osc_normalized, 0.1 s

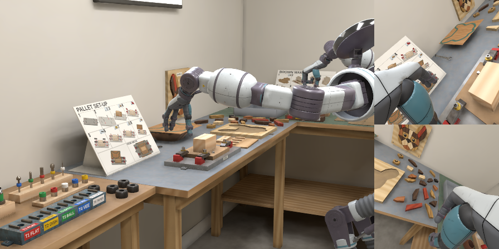R 568 -334 224, 0 0 -100, 100 -1 0, 14, tips 22 34 153, 23 82 155, 8 55 93. L 596 788 149, 2 1 -100, -98 20 -1, 119, tips 22 14 152, 33 -129 154, 9 -130 154. Base. Camera -779 2354 555, 64 -75 -18, -76 -65 -1

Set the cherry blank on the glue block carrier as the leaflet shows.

[0.000, 0.000, 0.000, 0.000, 0.000, 0.000, 0.76, 0.000, 0.000, 0.000, 0.000, 0.000, 0.000, 0.000, 0.000, 0.000, 0.000, 0.000, 0.000, 0.000, 0.000, 0.000, -1.00, 0.000, 0.000, 0.000, 0.000, 0.000, 0.000, 0.000, 0.000, 0.000, 0.066, 0.070, 0.022]
